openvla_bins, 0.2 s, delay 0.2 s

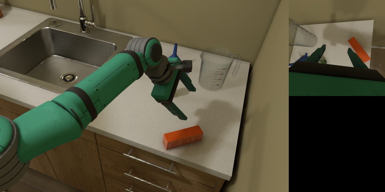R 141 22 807, 52 48 71, -34 88 -34, 95. Camera 678, 2 -71 -70

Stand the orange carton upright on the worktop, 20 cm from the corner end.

121 137 119 174 167 180 153
